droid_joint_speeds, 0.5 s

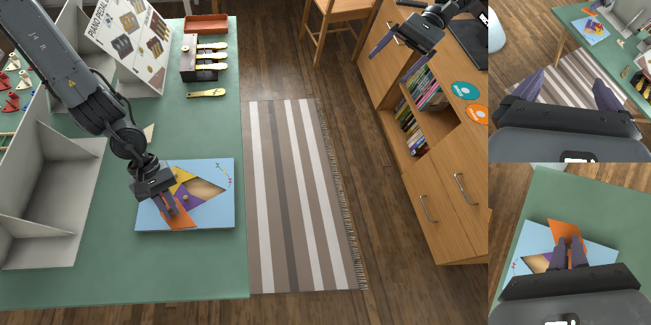R joints 24 76 -72 89 -9 -14 -90, 432 -527 879, 53 -3 -85, -5 -100 0, 12. L joints 37 53 -56 96 -52 18 -137, 456 144 1028, 5 -82 -58, -97 -17 17, 94. Torso joints 586. Camera 717 -476 1494, -42 25 -87, 55 84 -2

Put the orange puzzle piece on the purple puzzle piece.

[-0.08, 0.03, -0.10, 0.24, 0.12, 0.13, -0.52, 1.00, 0.00, 0.00, 0.00, 0.00, 0.00, 0.00, 0.00, 0.00, 0.000]
